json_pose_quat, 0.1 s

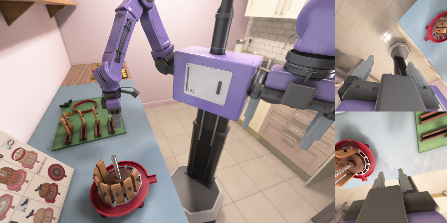R 413 -252 1066, 0 1 -100, -63 -78 -1, 40. L 389 260 1267, 0 0 -100, 0 -100 0, 94. Base. Camera 710 216 1468, -68 -48 -56, -59 81 2
{"right": {"position": [0.413, -0.252, 1.066], "rotation": [0.006, -0.943, 0.332, 0.000], "gripper": 0.040}, "left": {"position": [0.389, 0.260, 1.267], "rotation": [0.000, 1.000, 0.001, 0.000], "gripper": 0.094}, "base": [0.000, 0.000, 0.000]}

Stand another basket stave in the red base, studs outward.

{"right": {"position": [0.388, -0.297, 1.061], "rotation": [0.000, -0.904, 0.428, 0.001]}}
